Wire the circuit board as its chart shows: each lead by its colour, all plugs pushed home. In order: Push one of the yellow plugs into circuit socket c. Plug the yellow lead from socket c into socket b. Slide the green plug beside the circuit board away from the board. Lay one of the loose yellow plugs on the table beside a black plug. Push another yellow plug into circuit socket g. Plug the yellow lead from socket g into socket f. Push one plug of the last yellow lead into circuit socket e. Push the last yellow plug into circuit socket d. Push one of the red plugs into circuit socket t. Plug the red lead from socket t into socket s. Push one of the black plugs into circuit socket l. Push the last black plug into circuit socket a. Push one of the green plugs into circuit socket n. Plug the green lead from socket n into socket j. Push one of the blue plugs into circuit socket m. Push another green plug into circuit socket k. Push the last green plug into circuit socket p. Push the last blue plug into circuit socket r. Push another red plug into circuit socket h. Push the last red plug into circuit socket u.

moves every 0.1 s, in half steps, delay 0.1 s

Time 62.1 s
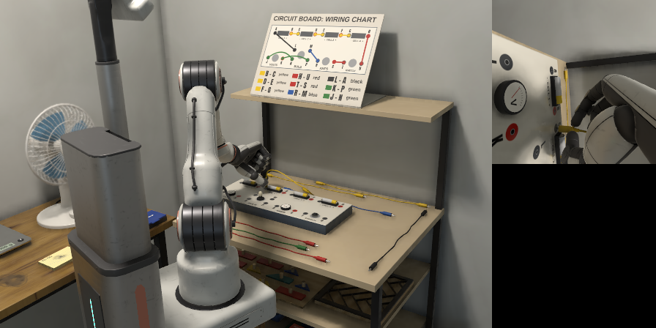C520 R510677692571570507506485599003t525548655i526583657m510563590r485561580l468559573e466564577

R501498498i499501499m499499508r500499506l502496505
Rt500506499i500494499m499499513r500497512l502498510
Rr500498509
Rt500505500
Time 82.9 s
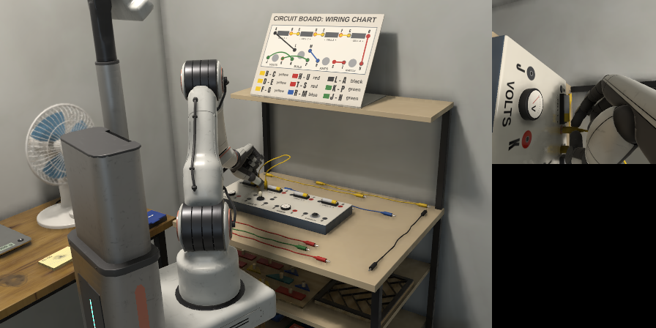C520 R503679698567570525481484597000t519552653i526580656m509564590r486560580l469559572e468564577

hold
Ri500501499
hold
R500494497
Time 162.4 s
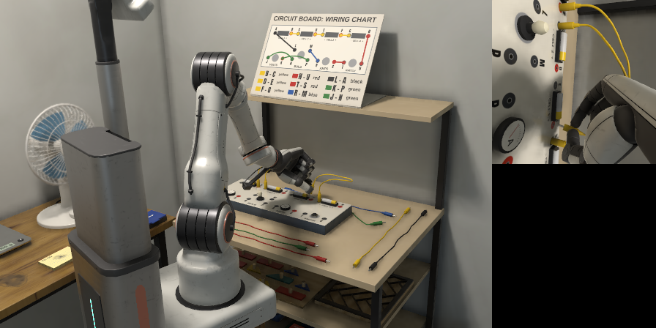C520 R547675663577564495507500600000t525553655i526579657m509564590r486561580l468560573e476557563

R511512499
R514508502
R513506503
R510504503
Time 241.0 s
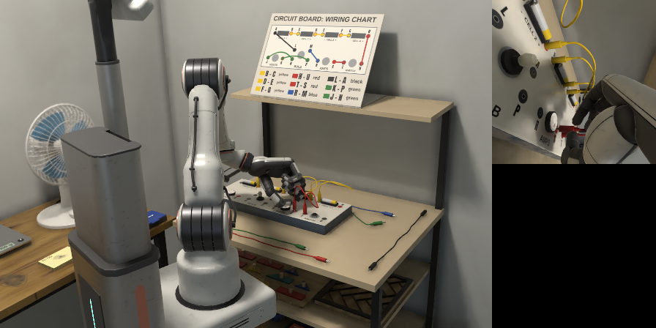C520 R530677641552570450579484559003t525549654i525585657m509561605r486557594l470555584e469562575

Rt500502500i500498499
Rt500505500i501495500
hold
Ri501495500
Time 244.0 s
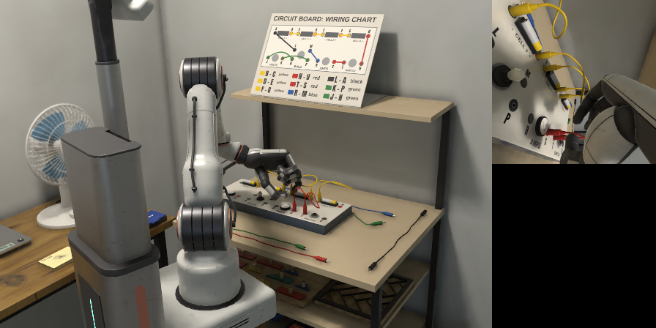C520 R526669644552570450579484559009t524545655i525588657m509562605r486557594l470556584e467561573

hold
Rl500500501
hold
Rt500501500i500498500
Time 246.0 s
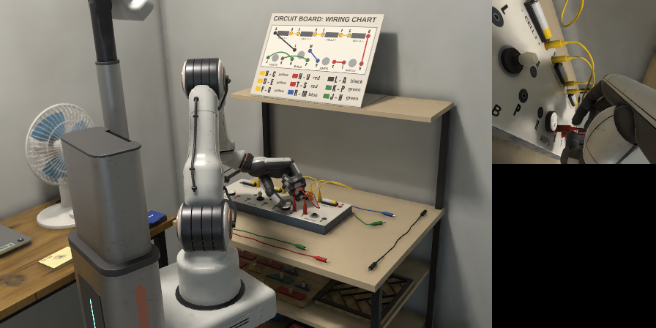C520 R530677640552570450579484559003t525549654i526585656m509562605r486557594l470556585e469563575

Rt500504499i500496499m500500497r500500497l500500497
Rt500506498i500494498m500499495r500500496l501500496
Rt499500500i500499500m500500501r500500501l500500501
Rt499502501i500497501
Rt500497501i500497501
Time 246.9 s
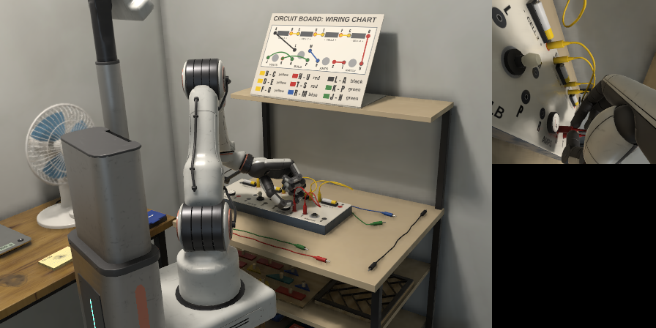C520 R530678641552570450579484559000t524551655i526578657m509561605r486557594l470556585e469563576

R500516494t501508497i501496497
R500520494t501504499i500497499m500500496r500500496l500501497
R502522494t502504499i501496499
R504520493r499501499
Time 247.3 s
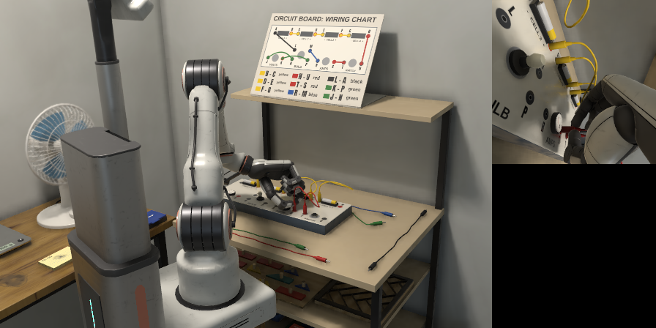C520 R530680641552570451579484559000t522553654i526580657m509562600r486557589l470556581e469564577

R504512493
Rt503506498i501494497r500501499l501500499
hold
Rt503507498i501493497m500501499r500500498
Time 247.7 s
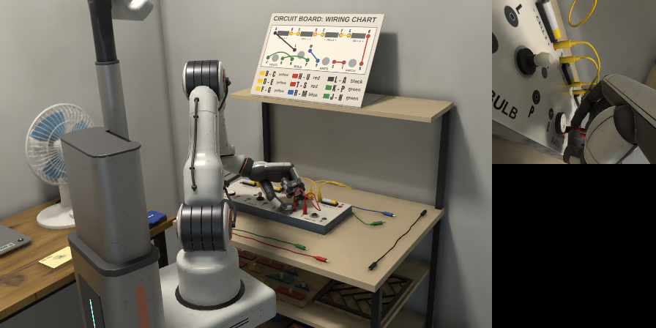C520 R530681641552570450579484559000t523553654i526579656m509562600r486558588l470557580e469564578

hold
Rt503508498i501492497m500500498l500500499
hold
Rt503509497i501490496m500500498r500501498l500500499
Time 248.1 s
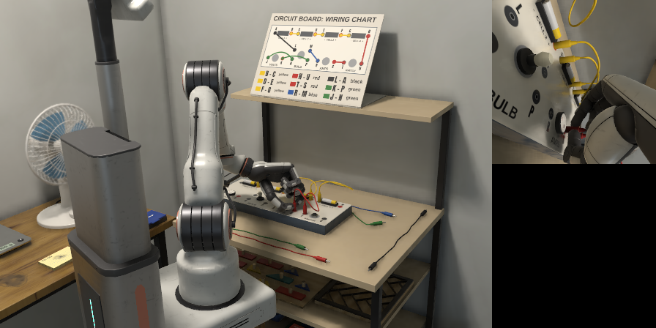C520 R530681641552570450579484559000t523553654i526579656m509562598r486558587l470557579e469564578

hold
R504504493t503511496l501501499
R504500493i502490495m500500499
Rt503507497i502493496m500500501r500500501l501500501
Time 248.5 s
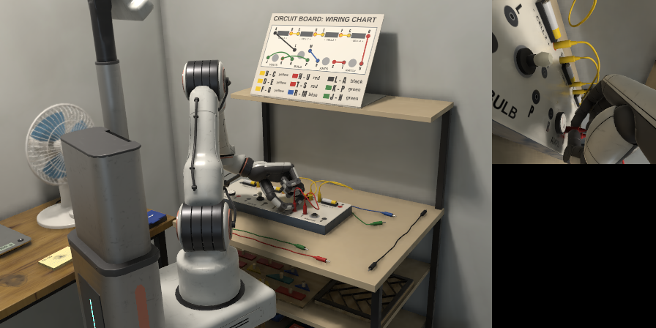C520 R530681641552570450579484559000t523553654i526579656m509562596r486559586l470557578e469564577

R502502494t502501499i500500499m500500503r500498504l501498504
Rt501497500i499504500r500499507l500498506
Rt501497501i499505501m500500503r500499507l500499505
Rt501497501i499504501m500500503r500500503
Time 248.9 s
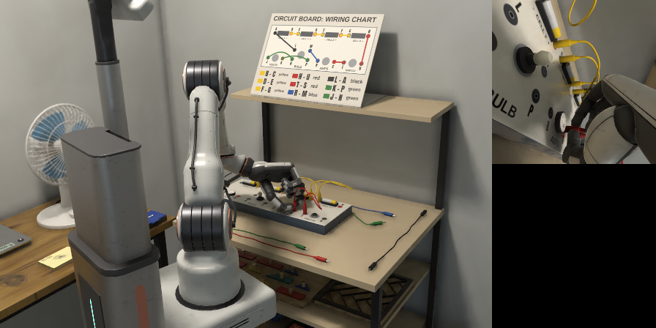C520 R530681640551570450579484559001t524550654i526583656m509562600r486557592l470555584e469564577

R500496497m500500503r500500501
R498484499m500500503
R500474500i500499500m499500503
R500480500t500501500m499500503
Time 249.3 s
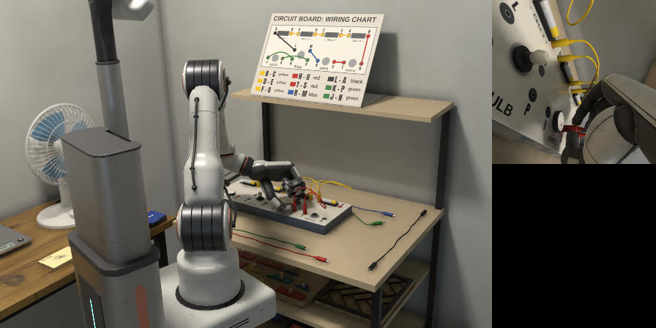C520 R530678641552570450579484559003t525549654i525585657m509562603r486557593l470555584e469563576

Rt500501500
R500498497
Rt500502500i501497500m500500501
Rt500504500i501494500
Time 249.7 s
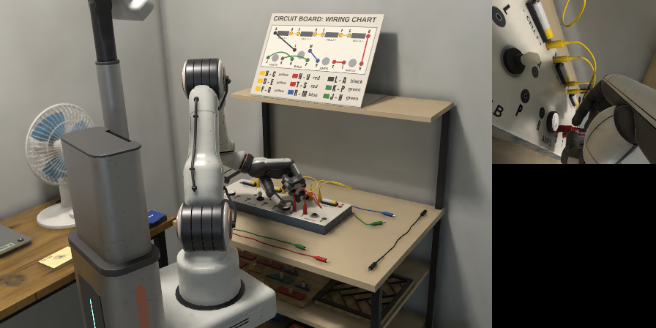C520 R530678640551570450579484559000t525551654i526583657m509562605r486557593l470555584e469563575

Rt500504500
Rt500504500i500494499
Rt500499500i500498499
Rt500503498i500495497m500500498r500500499l500500499
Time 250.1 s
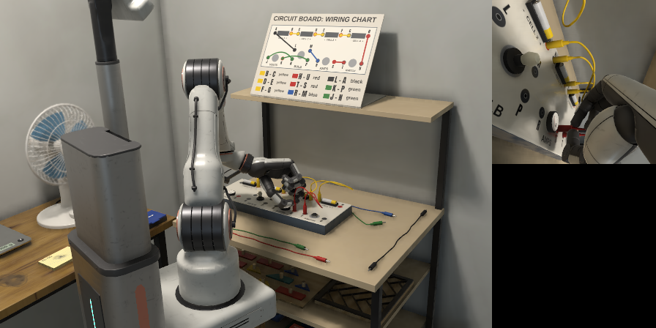C520 R530678641552570450579484559000t525553655i526579657m509561605r486557593l470555584e469563575

Ri501495497m500500497r500500498l500500498
R501502498m500500497r500501497
R501506498m500500497l501501498
R500510497t501504498i501495498r500501498l501501498
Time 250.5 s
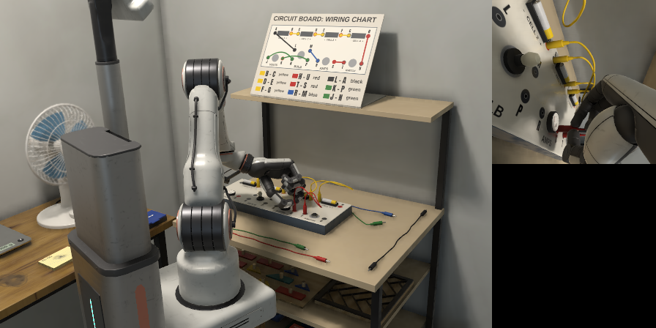C520 R530678641552570450579484559000t524553654i526578656m509562602r486558591l470556582e469563576

R500514497t502505498m500500498r499500498
R501518496
R501520496t502504499m500500499l500500499
R501522496
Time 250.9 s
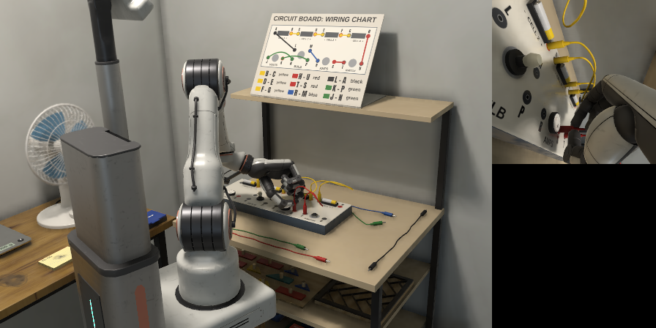C520 R530679641552570451579483559000t522553654i526579656m509562600r486558589l470557580e469563576

R502522494t503505499i501494498m500500499r500500499
hold
Rt503507498i501492497m500500498r500501499l501500499
hold
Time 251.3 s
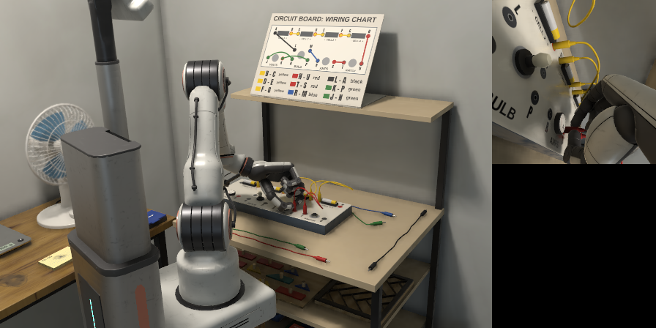C520 R530681641552570450579484559000t522552654i526579656m509562599r486558588l470556580e469564577

Rt503508497i501491496r500501498l501500499
hold
Rt503509497i502490496m500501499l500500499
Rt503510496r500500499l500501499
R501504493
R501502493t503511496i501489495m500500499r500500499l501500499
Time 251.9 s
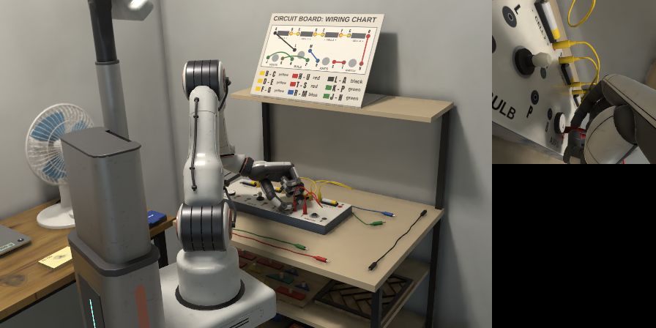C520 R530681641552570450579484559000t522552654i527579656m509563597r486558586l469557578e469564577

R502502494t503508497i501493496m500500501r500500501l501499501
R502502494t502502499i500500499m500500503r500498504l501498504
Rt502498500i499505500m500502505r500499507l500499506
Rt502497501m500502505r500499506l500499505
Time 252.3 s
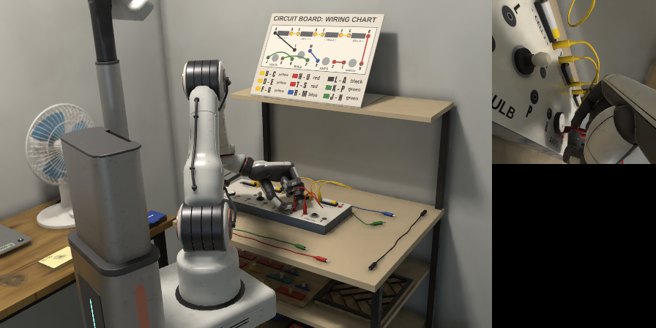C520 R530681641551570450579484559000t523552654i526581656m509563599r486557590l470555582e469564577

Ri499504501m500500503r500500503
R500496497t501498501m500500502r500500502
R500484497t500499500i500500501m499499502
R498472499i500499500m499499503
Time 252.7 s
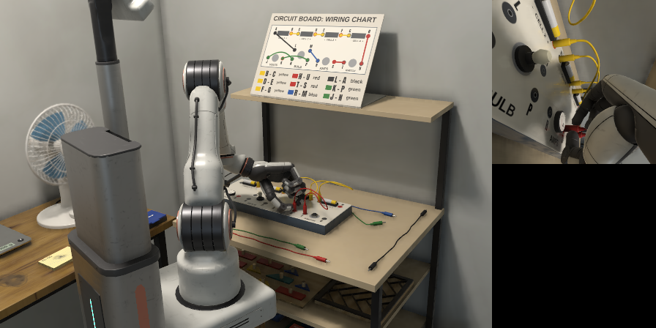C520 R530679640552570450579484559003t525549655i525585657m509563603r486557594l470555584e469563576

R500478500m500499502
hold
Rm500500501
Rt500503500i501497499
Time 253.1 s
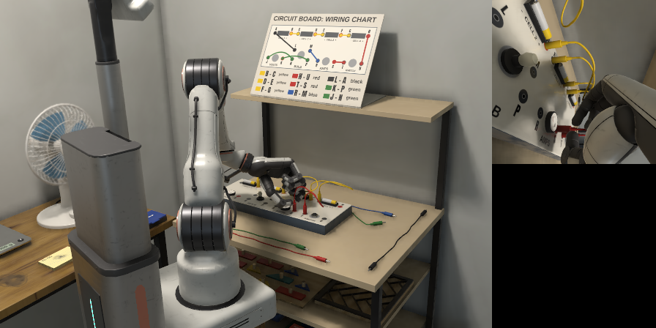C520 R530677641551570450579484559003t525549654i525584657m509562605r486557594l470555584e469563575

Rt500505500i501494500
hold
Rt500504500i500495500
Rt500498500i501494500
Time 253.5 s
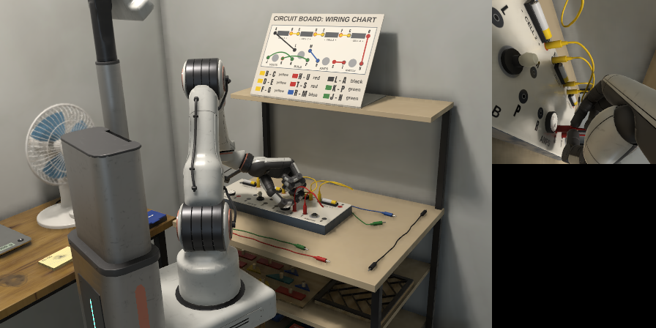C520 R530677641552570450579484559000t524553655i526579658m509562605r486557594l470555584e469563575

Rt500506497i501492496m500500498r500500498l501501499
Rt502515492i503485491m500499495r500500496l501501497
Rt503523489i504480487r500500496l501501496
R500500497m500500495r500500496l501501496
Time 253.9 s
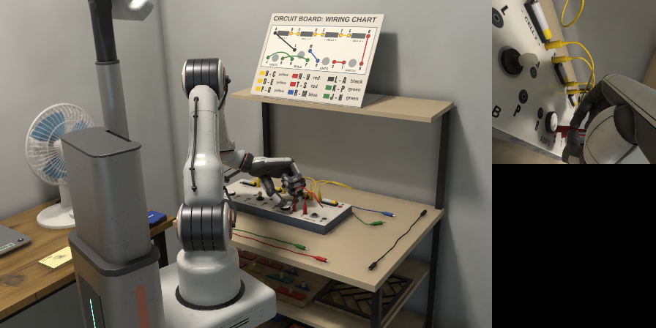C520 R530677641551570450579484559000t524552655i527577657m509561601r486557591l470556581e469563575

R500504497t503522488m500500495r500500496l501501496
R501508498t503522488r500500496
R501514498t504522488m500500496r500501496l500501497
R503518497m500500496r500501496l500501497
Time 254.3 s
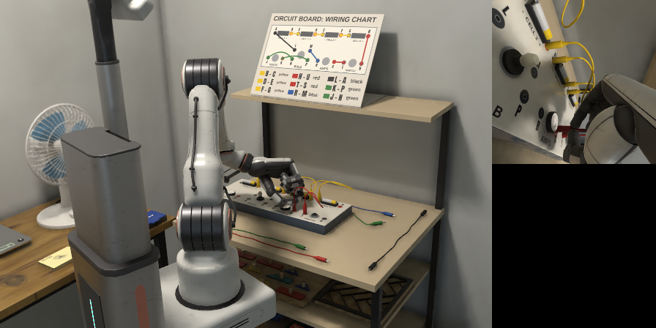C520 R530677641551570450579484559000t523553655i526577657m509561596r486557586l470557577e469563575

R501522496
R502526494m500501496r499501496l500501497
R502528494
R502530494
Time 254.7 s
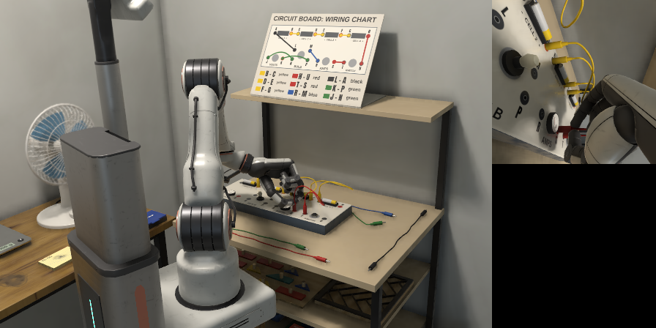C520 R530678641551570451579483559000t521554655i526577657m509562591r486558581l469559573e469563576

Rm500502498r500502498l500501499
hold
R500530494
Rr499502499
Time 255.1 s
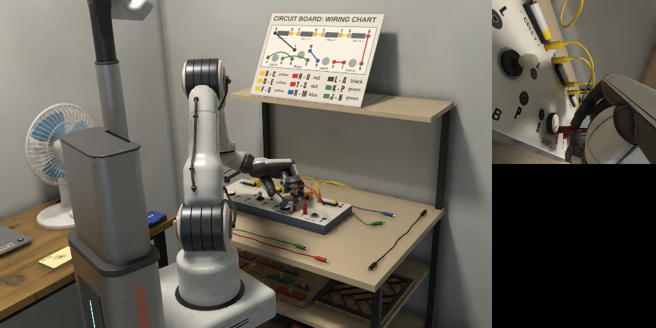C520 R530678641551571452579483559000t520554655i526576655m509564589r486560580l469560572e469563576

hold
hold
R498516493
R498504493i504481490
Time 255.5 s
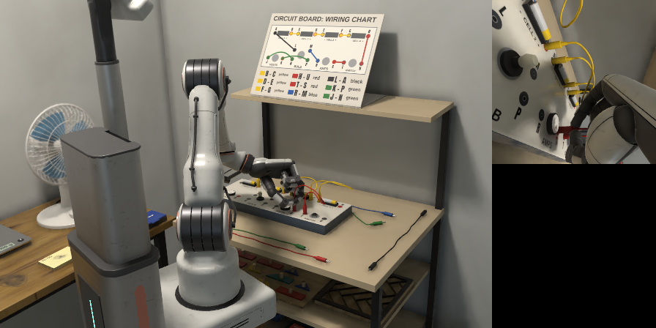C520 R530678641551571452579483559000t520555655i526576655m509564589r485561579l469560572e469563575

R498502493t506515492i502487493m500500503r500499502l501499502
R498502496t505504496i501499498m500498509r500497509l502497507
Rt504496499i499507501m500496512r500499509l501498507
Rt504495500i499508502m500498511r500498510l500498504
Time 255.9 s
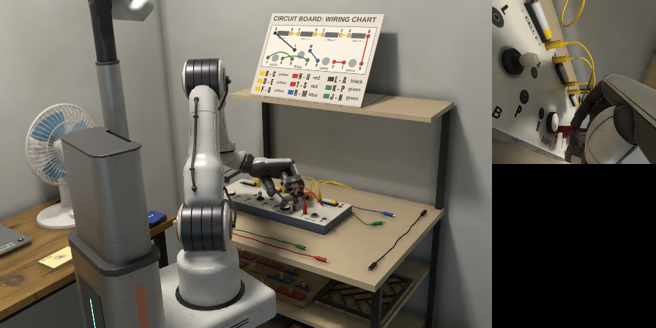C520 R530678641551570450579484559000t522554654i526578655m509562597r486559587l470557578e469563575

Rt504495500i499508502m500500507r500499507l500499502
Rt501497501i499503501m500500503r500498505l500500502
Rt500499500m499501503l500500502
Ri500499500l500500502
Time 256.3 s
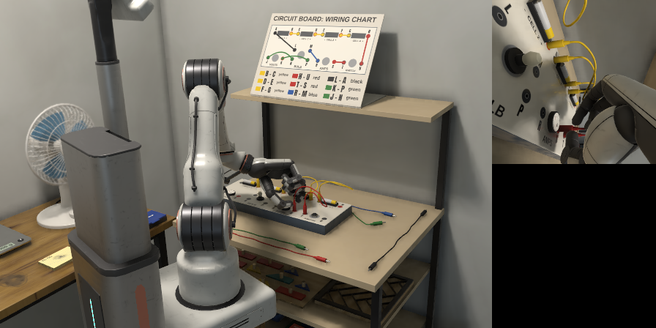C520 R530678641552570450579484559003t525549655i525585657m509561604r486557594l469557581e469563575

R501498496l501500502
R501496496l501500502
hold
Rl500499501
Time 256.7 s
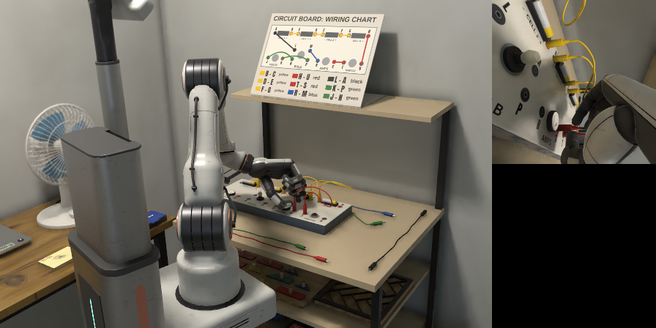C520 R530678640552570450579484559003t525549654i525585657m508562605r486557594l469557583e469563575

Rt499502500i500496499l501499501
Rt499505500i500494499
Rt500504500
Rt500504500i500495500
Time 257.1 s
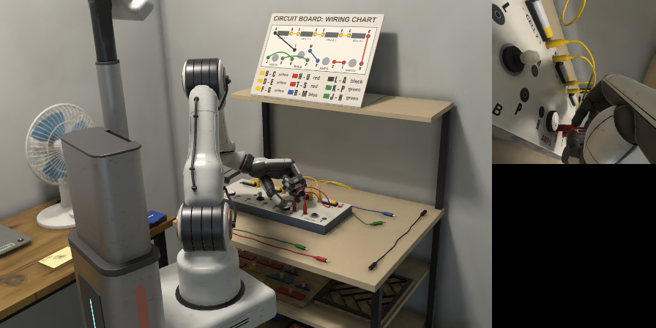C520 R530678640552570450579484559000t524553654i526581657m509562605r486556594l470556584e469563575

Rt500498500i500495500
Rt500499500i500499500
Rt501506497i501493496m500500498r500501498l500500499
Rt502514494i503487493m500500495r500500496l500500496
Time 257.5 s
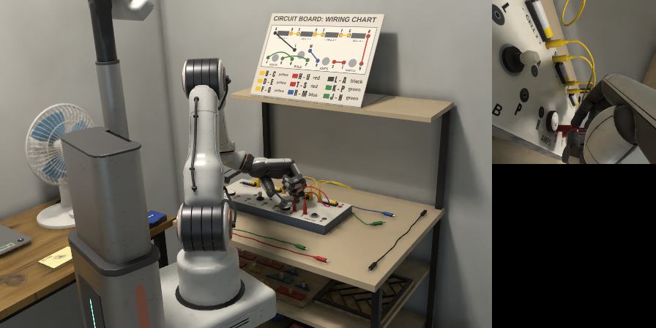C520 R530678640551570450579484559000t524553654i526578656m509562604r486557593l470556584e469563575

Rt503519491i504483490r500500496l501500496
R501502498i503483490m500500495r500500496l501501496
R501508498t503521489i504482489m500500496r500500496l501501496
R501510498m500500496r500501496
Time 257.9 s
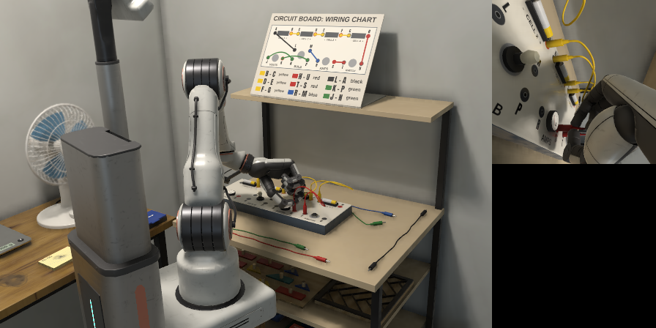C520 R530678640551570450579484559000t522555654i527577656m509562598r486557588l470557579e469563575

R500516497m500500496r500501496l500501497
R500518497m500500496r500501496l500501497
R500522497m500500496r500501496l500501497
R500526494m500500496r500501496l500501497
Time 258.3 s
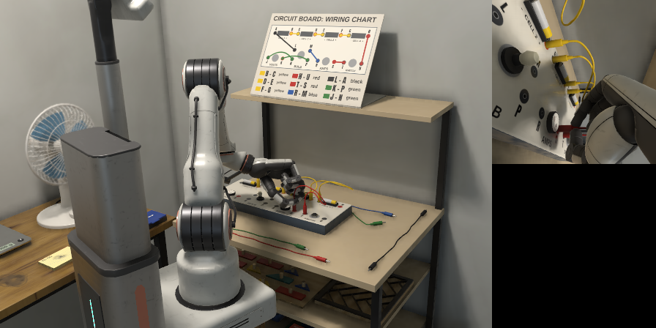C520 R531678640552570451579483559000t520556653i527577654m509562593r486558583l469558574e469563576

R500528494
Rt507518491m500501497r499502498l500501498
hold
hold
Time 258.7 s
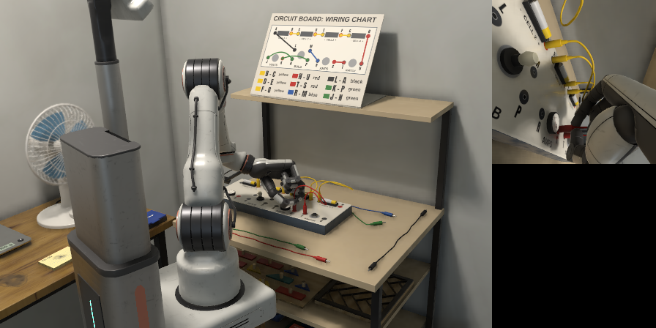C520 R531678641551571452579482559000t519557653i527577654m509563589r486559580l469559572e469563575

Rm500501500r500502499
Rm500501500
R500516494t507514493i503486493m500500502r500501501l501499502
R500504494t506502498i501497499m500499507r500499502l501499504
R497498495t504492502i498508502m500498514r500497508l500499507
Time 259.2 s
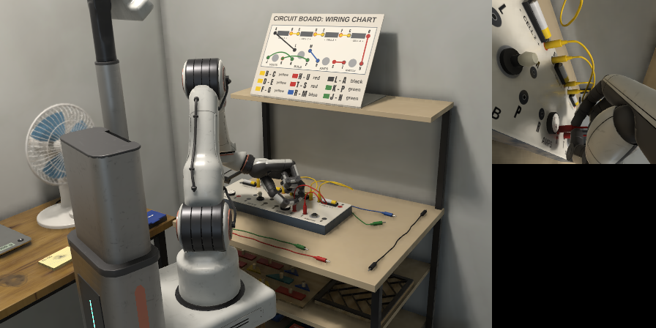C520 R531678640551571451579483559000t521556653i529577655m509563592r486560581l469558574e469563575

R494500498t503489502i496510502m500501511l501498507
R495490503t503489502i497511502m500500508l500498505
R492478506t501494501i499505501r500500503l500500502
R487462510t500499500i499501500r500500503l500500502
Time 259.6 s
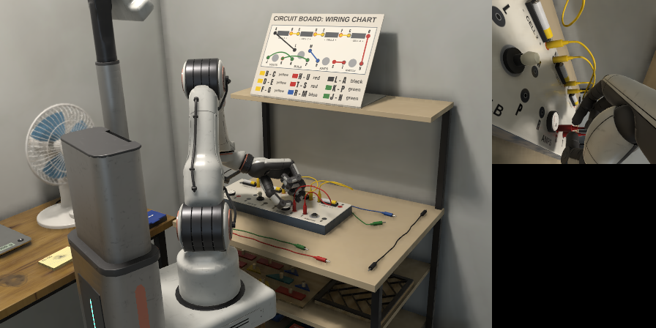C520 R530676641552570450579484559009t525545655i525588657m509562604r486558588l469556581e468562574

R483452514i500499500m500500501r500500503l501500502
R487462512r500500503l501500502
Rr500500503l501500502
Rl500499502
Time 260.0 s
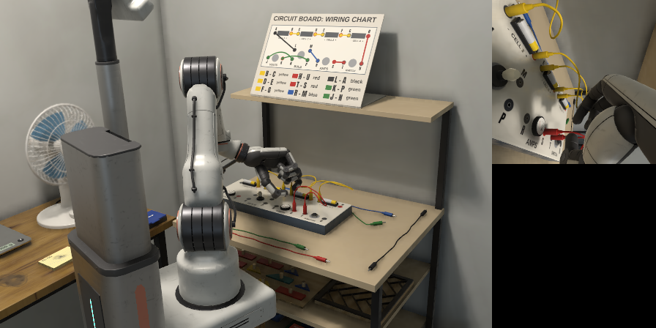C520 R527668644552570450579484559008t525545655i525588657m509562605r486558592l469557583e467561572

R500500497r500499502
Rl501499501
Rl501500500
hold
R493486505500498503500
